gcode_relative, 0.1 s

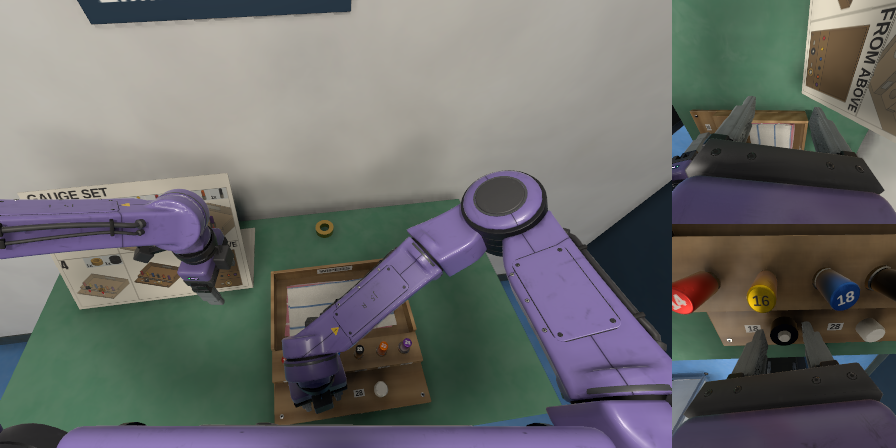R 189 28 38, -17 -5 -98, 30 -95 0, 50. L 385 237 154, 0 0 -100, 100 -4 0, 76. Base. Head 0 54. Camera 123 1 711, 59 0 -81, 0 -100 0

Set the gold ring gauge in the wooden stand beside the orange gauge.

T1 G91 G1 X2.0 Y-3.9 Z14.9
T2 G91 G1 X13.3 Y-11.0 Z6.9 A-0.5 B0.0 C0.5 S76.2
